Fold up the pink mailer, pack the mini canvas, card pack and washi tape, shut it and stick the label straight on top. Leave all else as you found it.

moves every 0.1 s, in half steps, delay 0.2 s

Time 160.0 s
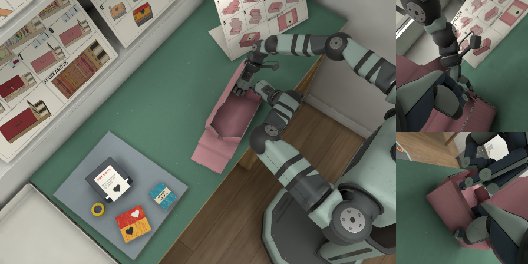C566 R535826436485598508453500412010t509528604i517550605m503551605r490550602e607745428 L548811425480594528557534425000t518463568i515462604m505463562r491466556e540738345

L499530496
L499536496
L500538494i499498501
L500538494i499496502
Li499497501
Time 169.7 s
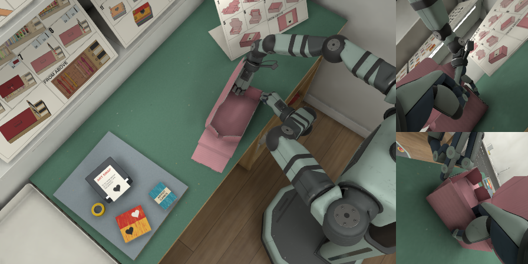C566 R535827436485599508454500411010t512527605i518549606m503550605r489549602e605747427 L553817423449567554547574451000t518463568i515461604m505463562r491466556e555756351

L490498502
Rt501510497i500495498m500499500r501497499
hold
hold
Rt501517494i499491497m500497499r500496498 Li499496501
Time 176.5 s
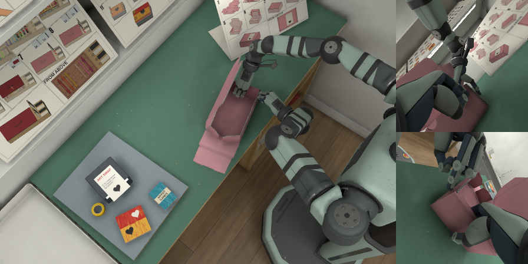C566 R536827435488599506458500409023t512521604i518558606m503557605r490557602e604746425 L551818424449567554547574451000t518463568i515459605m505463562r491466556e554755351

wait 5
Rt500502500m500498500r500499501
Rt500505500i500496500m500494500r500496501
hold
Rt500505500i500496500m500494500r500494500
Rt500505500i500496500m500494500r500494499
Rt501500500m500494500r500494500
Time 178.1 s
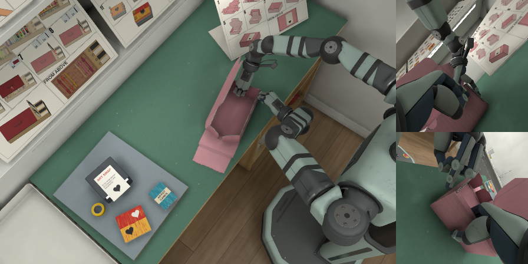C566 R536827435488599506458500409012t513525605i518549605m504550605r490549602e604746425 L551818424449567554547574451000t518463568i515459605m505463562r491466556e554755351

Rt501510498i499497498m500497499
Rt501514496i499495497m500496499r500499500
Rt501512497
Ri500494498
hold
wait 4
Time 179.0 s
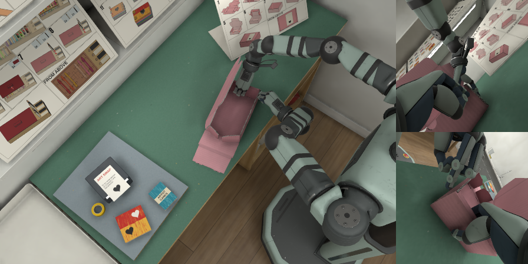C566 R536827435488599506458500409009t513527604i518549605m504549605r490549602e604746425 L551818424449567554547574451000t518463568i515459605m505463562r491466556e554755351

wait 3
L505478496497500497500
L509460495493498494500
L504458500486498486500
L496468506479498480500e469474491
L487476511474500478500e470466490
L482482514473500476500e476462494
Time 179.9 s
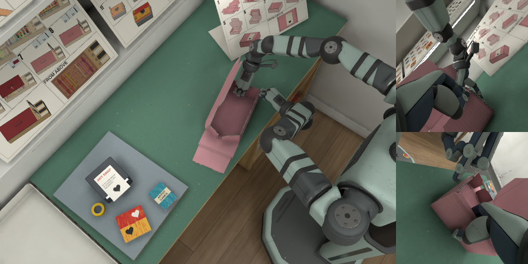C566 R536827435488599506458500409009t513527604i518549605m504549605r490549602e604746425 L552811424455577546554564445000t518463568i515459605m505463562r491466556e548751349

L472486517473502476500
L464492518475502475500
L466500518479502478500
L471508513483502483500
L483506507490502491500
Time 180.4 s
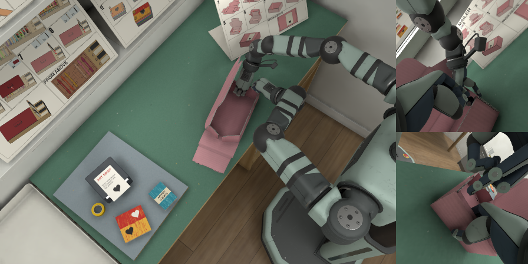C566 R536827435488599506458500409009t513527604i518549605m504549605r490549602e604746426 L545809429474593527564538433000t518463568i515459605m505463562r491466556e544742347

Rm500495498r500498499
hold
hold
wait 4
L502506495
L502512495
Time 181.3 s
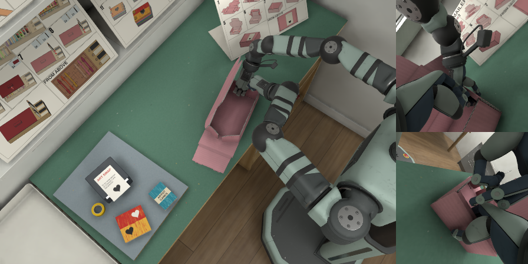C566 R536827435488599506458500409009t512527605i518548605m503548605r489549602e604746426 L543810430478595523565532431000t518463568i515460605m505463562r491466556e543741347

L503516497
L503520497
L503526497
Rr500500501 L503532497
hold
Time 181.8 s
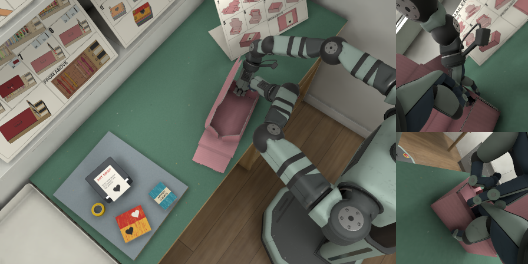C566 R536827435488599506458500409009t512526605i518548605m503548605r490548601e603746425 L543811430477594525565534432000t518463568i515459605m505463562r491466556e544742347

L500532496i500501500
Rt502512497i500496499r500498499 L500532496
hold
L500534496
L500540496i500502499
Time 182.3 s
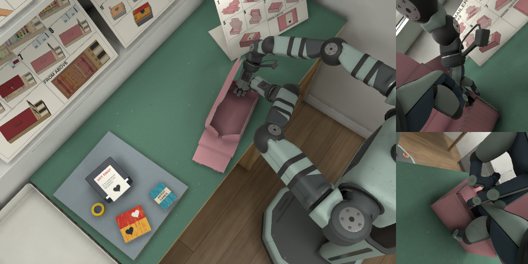C566 R536827435488599506457500410010t512526605i518548605m503548605r489548602e603747425 L543811430477594525565535432000t518463568i514458605m505463562r491466556e544742348

L500546496
Li500503499
Rt503513496
hold
hold
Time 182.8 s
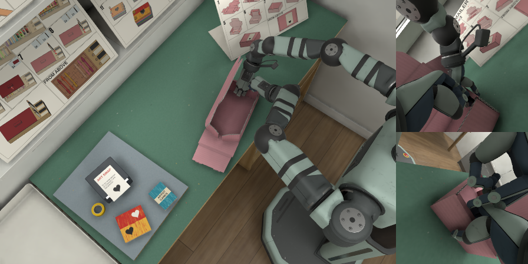C566 R536827435488599506457500410010t511525605i518547605m503548605r489548602e603747425 L543811430476593526565536433000t518463568i514459605m505463562r491466556e544742348

Rt504513496m500497498r500500501 L500526494
L500508494492500495500
L500496489488500492500
Rt503512496r500498499 L500492483485500489500
L499500477484502487500i500504499
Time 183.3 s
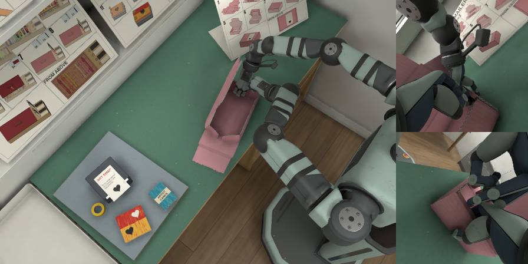C566 R536827435488599505458500409009t513526605i518548605m503548604r489549603e603747425 L543811429479595522566531431000t518463568i514459605m505463562r491466556e543741347

L500510478486500486500i500499500
L504516483490500491500
L509516490494500496500i500499500
L512508493e503512501
L514502492499500498500e497512499
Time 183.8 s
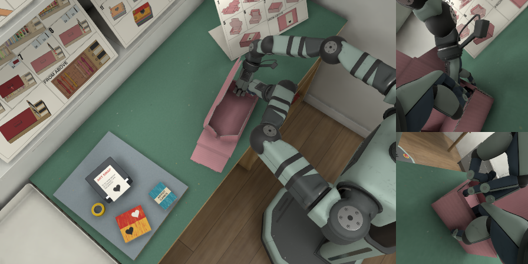C566 R536827435488599506458500409009t513527604i518548605m503548605r489548602e604746426 L544814425488598512568517429000t518463568i515462604m505463562r491466556e542741346

Li499496501e500504500
hold
Rt501511497i499495498
Li500499501
Rt501515495i499492497m500495498r501498499
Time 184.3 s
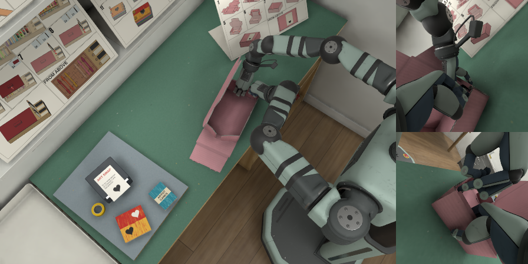C566 R536827435488599506458500409009t513527604i518548605m503548604r489548602e604746426 L546814424489599512568516429000t518463568i515461604m505463562r491466556e542742346

Rt503528487i499485493m501491495r501496499 L501498497e492530490
Rt506540476i499477488m501487493r501494498 L501496497i500499500e486558480
Rt506540475 Le486568475
Ri499477487m501487493 L497498497e492568475
Rt505537476i499477487r500495498 L499498498503500501500i500501500e496568474
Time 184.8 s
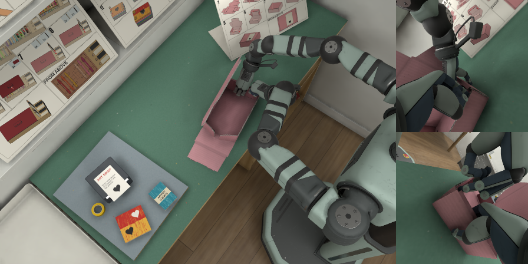C566 R536827435488599506458500409005t513530603i517547605m503547604r490546602e604746426 L546814424489599511568516428000t518463568i515460604m505463562r491466556e540751343

Rt505536477 Le502566473
L501496497e507562474
L499496496i500499500e510558475
Ri498478488m497488493r501495498 Le512552476
L499498496500498500500e513548478
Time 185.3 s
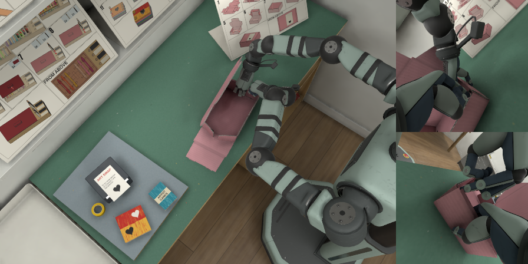C566 R536827435488599506458500409003t514531603i518546604m508546603r489545602e604746426 L546814424489599512568516428000t518463568i515461604m505463562r491466556e541768336

Le514542480
Li500499500e514538480
Le512532482
L501498497e513530484
Le514526486
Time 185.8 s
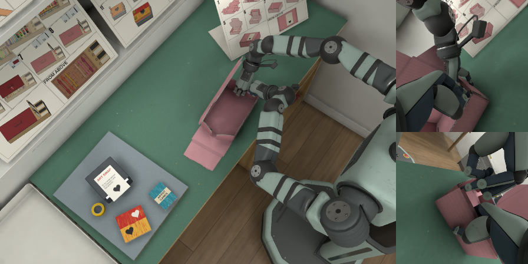C566 R536827435488599506458500409003t514531603i518547605m503546603r489545602e604746426 L546814424489599511568516429000t518463568i515462604m505463562r491466556e545780331

L501498497e517524489
Li499498501e519520493
L499484496
L495462498i499497501
Rt503535478m501489494r501495498 L494448500
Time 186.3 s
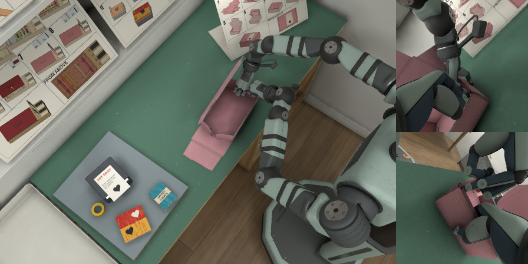C566 R536827435488599506458500409003t514531603i518547605m503546603r489545602e604746425 L546813424489599511568516428000t518463568i515461604m505463562r491466556e549785328

L496446500
R506498493500502500500 L497454475508506505500
R511498489500506500500 L496468441518514512500
R514496486500508500500 L494480414524520517500
R513496484502508499500 L495482410524522517500e430502392
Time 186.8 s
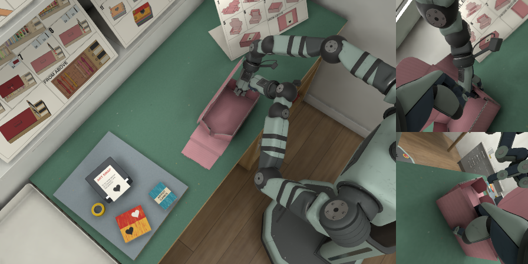C566 R537827435488599506456500410003t514531603i517547605m501545603r490544601e605745427 L544802420485597518564523427000t518463568i514460605m505463562r491466556e545786324

R514498486500508500500i499476487r501495498 L497482415524522517500
R515498488500508500500 L500484423523522515500
R513498490500508500500 L498488434523520515500e415406430
R511498489501508502500 L491494450522516513500
R513498489500506500500 L478496461522510513500
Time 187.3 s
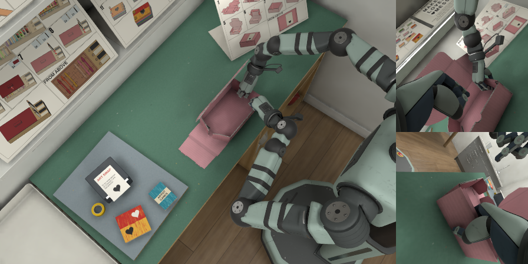C566 R540827432489599507450501413002t514531603i517547605m501545603r490543601e612743432 L543797400478588542544547424000t518463568i514460605m505463562r491466556e523774299

R515498490500506500500t502535479i499476486 L463498478525506514500e486476480
R513498489500508500500 L450496494530502516500
R515498488500510500500 L442496505534500517500
R514498486500508500500 L440496512534500517500
R515498488501508502500 L440498512534498517500
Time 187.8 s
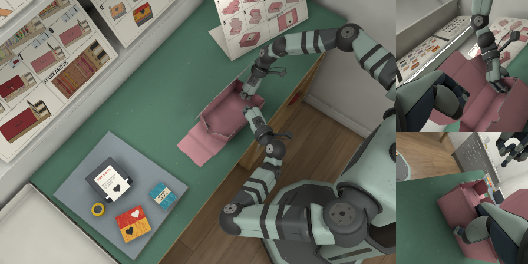C566 R543827429490599508444501417002t514531603i518547605m501545603r490543601e618743436 L532795396469572563532570436000t518463568i514460605m505463562r491466556e518766294

R513498490501508502500 L445498513532498516500
R510498492 L467498509521500509500
Rt501535478
R501498497
hold
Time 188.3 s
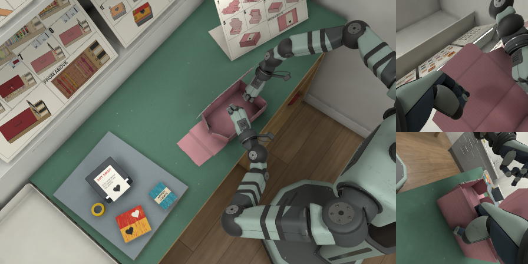C566 R545827427490599508440500420002t514531603i518547605m501545603r490543601e622743438 L521794400463554576524584452000t518463568i514460605m505463562r491466556e520769294

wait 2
R503498497
R505494496t500535479m503489494 L502500499
R507494495 L503500501
R505494496
Rm502490495 L502498499
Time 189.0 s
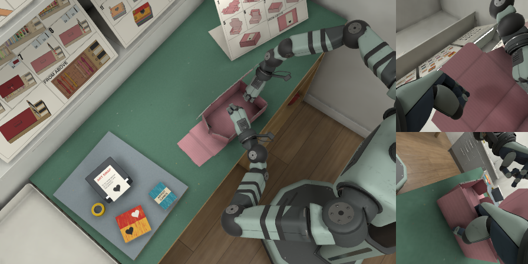C566 R545826427489599508440500420003t514531603i518547605m503545603r490543602e623743438 L521795400463554576524584452000t518463568i514460605m505463562r491466556e520770294

hold
hold
Rt499535479m497492496 L499502498489512500500
L499506498480524499500
L496508495476528499500e474442467
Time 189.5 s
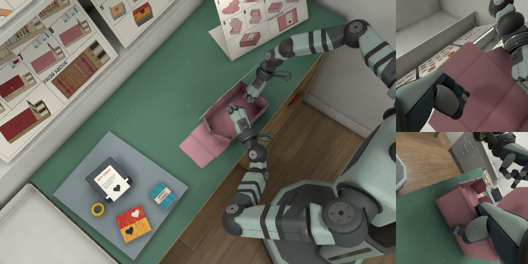C566 R546826427489599508440500420003t514530603i518546605m507545604r490543602e623742438 L521795400465556575522583449000t518463568i514460605m505463562r491466556e519768294

Rm500490494 L498512494474530499500e479444474
L499510496474530499500e482442481
Re495510498 L497512499473530498500e486446491
L497512499473530498500
L497512499474530499500
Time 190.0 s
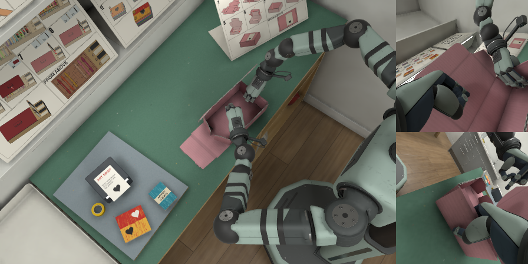C566 R545826427489599508440500420003t513531603i518546605m504545604r490544602e623743438 L520799399485572567508569428000t518463568i514460605m505463562r491466556e514753287

L497512497472528500500
L499514498471528498500
L499514498473530498500
L498518501474530499500
L498520501475530501500
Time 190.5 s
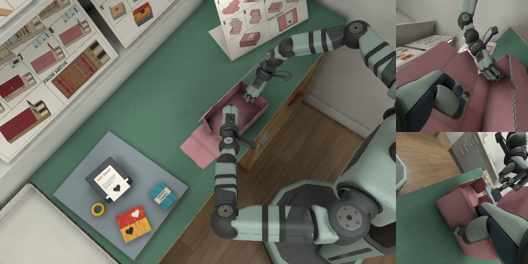C566 R545826427489599508440500420003t513531603i518546605m504545604r490544602e623743438 L520803399502587550488550414000t518463568i514460605m505463562r491466556e512742291

L499526503475528501500
L500538504475530501500
L501554508474530504500
L502574512475530508500
L502586512478528511500
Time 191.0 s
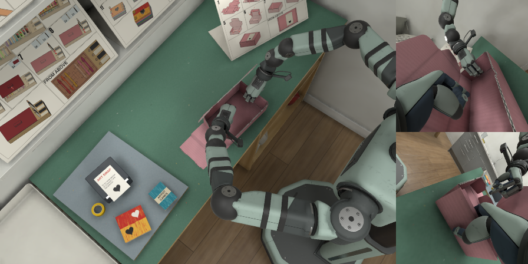C566 R545826427489599508440500420003t513531603i518546605m504545604r490544602e623743438 L519812399511596527464529411000t518463568i514460605m505463562r491466556e514738305

L503574507486518508500
L501552504495508504500
L502540499
L501534497
L500530494
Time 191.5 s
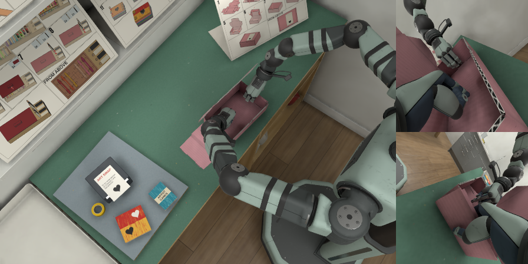C566 R546826427490599509440501420003t513531603i518547605m504545604r490544602e623743438 L519828401510598515451518415000t518463568i515462604m505463562r491466556e519746318

L499530492i500498501
hold
hold
Rt500532482i498479488m500491496r500495497 Li499496501
Rt498526488i499482491m500494497r500496498
Rt496518493i499487494m501496498r500497498 Li498494502
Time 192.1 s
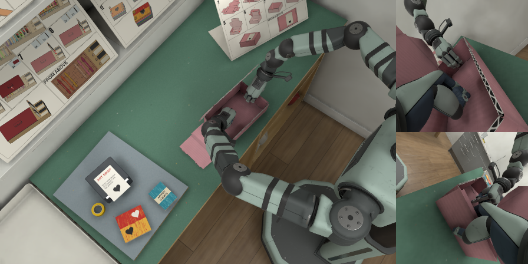C566 R546827427490599508440500420003t513530603i518547605m504545604r490544602e623744438 L519829402510598516450519415000t518463568i515464603m505463562r491466556e520747319

R497492499501500502500t496513496i500490496m501497499r500498499 Li499495502
R496492501507504512500t497510497i500492497m501498499r500499499
R494490507511508524500t498509497i500494498m500499500 Li499494502
R494490507515510528500t498508497i499495498r501500500 Li499494502
R494492507516510530500t499507497i500496498m500500499
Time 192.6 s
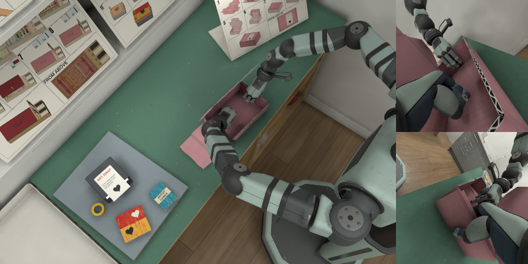C566 R545826427484598512438499421005t512528605i518547605m504546604r489544602e627745440 L519829402510598516450519415000t518463568i515463603m505463562r491466556e520747319

R495494508516510530500t499505498r500499500 Li499494502
R495496508514510531500i500497499
R495498508510510531500t499504499m500499500
R497500508503508529500i500498499
R498502507489504528500t500504499 Li499494502
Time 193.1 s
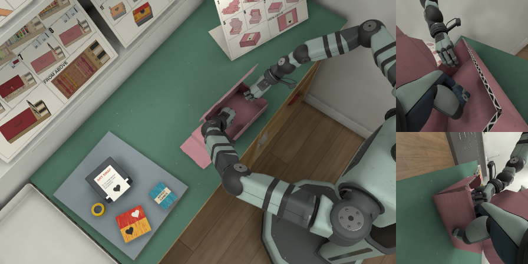C566 R543824429460588526433492426006t512528604i518547604m504547604r489547603e638749442 L519829402509598517451519415000t518463568i515462604m505463562r491466556e520747319

R500504506482502524500i500499500r501496498
R502510506483500517500
R502516506489500511500
R501526504r501495498
R501534502r500496498e495526493 Li499494502
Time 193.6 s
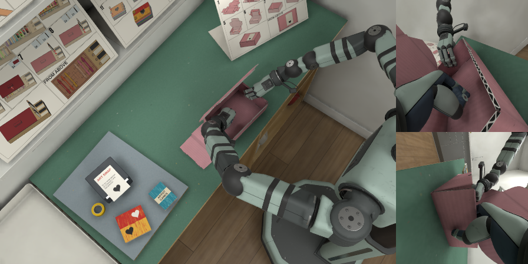C566 R543824430444580519435471430007t511527604i518546605m504548605r489549603e644755441 L519829402509598517451519415000t518463568i515462604m505463562r491466556e520747319

R501538502t502504499m500499499
R504540500 Li498493502
R504540500t503506499r501497499 Li498491502
L502530495496500500500
Li498491502
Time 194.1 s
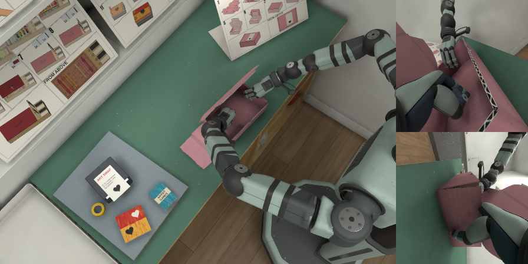C566 R542827430441579518435468431008t510526604i518546605m504548604r489549603e643758441 L519829401509598517451519415000t518463568i515461604m505463562r491466556e520748319

hold
hold
Li498490502
L502526495
L505490492499490498500e485492472
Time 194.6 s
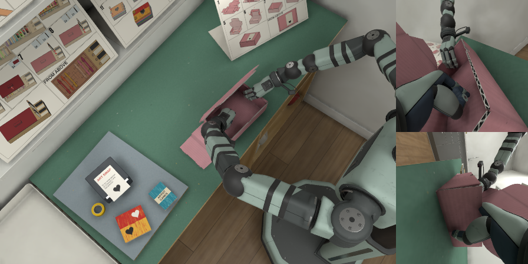C566 R542827430442579518435468431008t510527604i518546605m504548604r489549603e643758441 L519829401509598517451519415000t518463568i515460604m505463562r491466556e520748319

L510446487507478495500i498490502e469466437
L509414490517472493500i499496501
L508416488521472494500i500503499
R507536502501500497500 L508438488526472494500i501505499
L506456489529472493500
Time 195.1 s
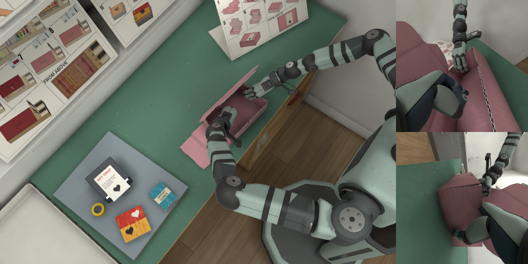C566 R542827430442580518435468431008t510526604i518546605m504548604r489549603e643757441 L521815399509596527467528410000t518463568i514456606m505463562r491466556e514741305

L505468490529472493500
L505472490529474493500
L505476492530474495500
L504478494531474497500
L501478497531474497500
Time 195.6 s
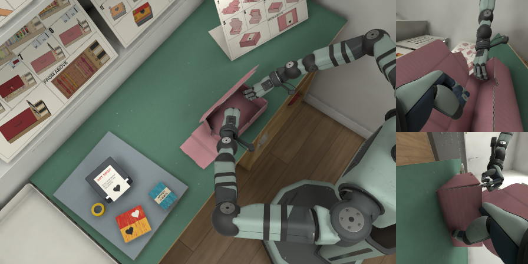C566 R542827430442580518435468431008t510527604i518546605m504548604r489549603e643757441 L523806397504585553491553416000t518463568i515459605m505463562r491466556e512746290

L498478501529472497500
L494480507528472500500
L488480513529472502500e515556505
L484482519529470504500e517558517
L481484522527470504500e519554527
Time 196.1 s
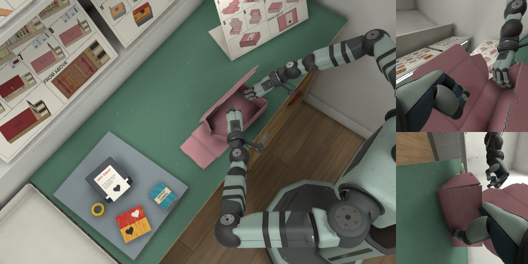C566 R542827430442580518435468431008t510527604i518546605m504548604r489549603e643757441 L522799398488568572510573433000t518463568i515459605m505463562r491466556e515757286

L475478529521476505500
L466474539514480503500
L453470550504488500500
L447472557492496497500
L440480562483500494500
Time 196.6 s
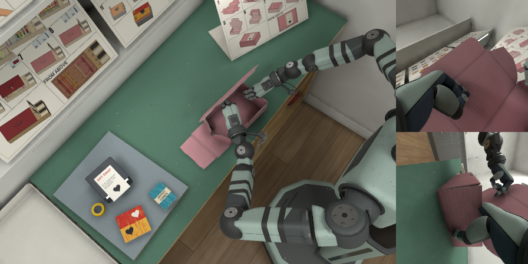C566 R542827430442580518435468431008t510527604i518546605m504548604r489549603e643757441 L513793406472556578519583448000t518463568i515459605m505463562r491466556e517764295

L439492564476502492500e494458539
L442508561473500491500e500466549
L443522559472500489500e507476557
L453530550475500490500e514486557
L464532540480500493500
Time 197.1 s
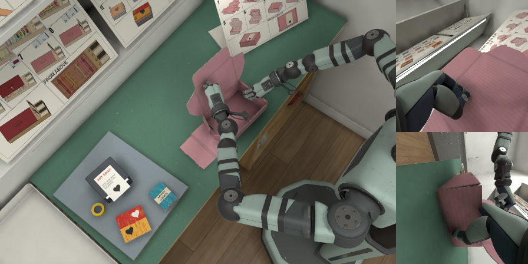C566 R542827430442580518435468431008t510527604i518546605m504548604r489549603e643758441 L498792422476571566524570433000t518463568i515461604m505463562r491466556e517754307

L497506503497500499500
L533474464517500506500
R506536500 L558466434528500511500
L567480424530500512500i499499500e491532428
L564498421524498508500e499540436
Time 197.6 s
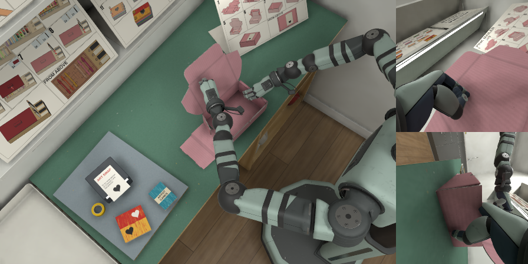C566 R542827430442580518435468431008t510527604i518546605m504548604r489549603e643757441 L501791419476569568523572435000t518463568i515460605m505463562r491466556e516754304

L555510421516498502500e501532437
L525510415502502493500i500501500
L489504410490506485500
L464500409481508479500i500501500
L456500410479508478500
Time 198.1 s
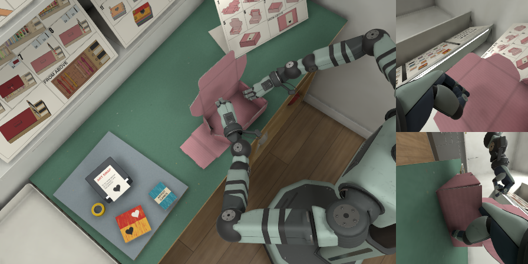C566 R542827430442580518435468431008t510527604i518546605m504548604r489549603e643757441 L511791398477564573524577441000t518463568i514460605m505463562r491466556e515756285

L454500410478506476500
L454500410476506477500e515456412
L456500410476508477500
L457500412476508477500
L469500441483504483500
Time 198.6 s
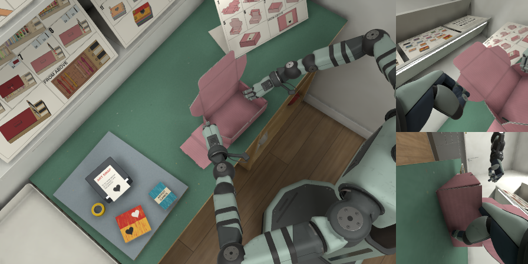C566 R542827430442580518435468431008t510526604i518546605m504548604r489549603e643758441 L500791373496580560534558426000t518463568i514460605m505463562r491466556e517743261

L487502477
hold
L500502504
hold
hold
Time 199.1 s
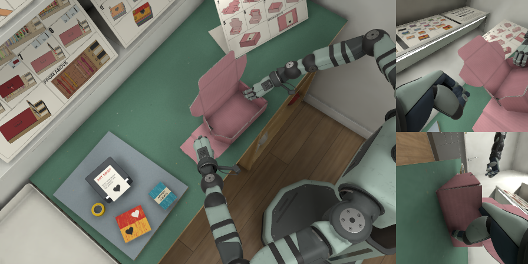C566 R542827430442580518435468431008t510526604i518546605m504548604r489549603e643758441 L497792365503584554537549421000t518463568i514460605m505463562r491466556e519740255

hold
L498502505
L497502508
hold
L499502503
hold
L498508505
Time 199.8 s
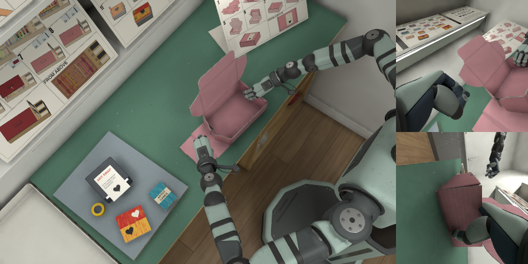C566 R542827430442580518435468431008t510526604i518546605m504548604r489549603e643758441 L496792365503584554537549421000t518463568i514460605m505463562r491466556e518740256

L492536529495500493500
L486568553490500487500
L484584569488500481500
L483584567489500483500
L490574562489498487500
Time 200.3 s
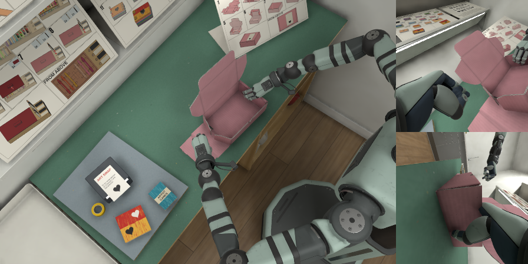C566 R542827430442580518435468431008t510526604i518546605m504548604r489549603e643758441 L495801372509586551540544419000t518463568i514460605m505463562r491466556e514743268

L497564557490498491500
L503552552490500495500e500530566
L509542546489502500500
L524524534488508509500
L538510526488516518500
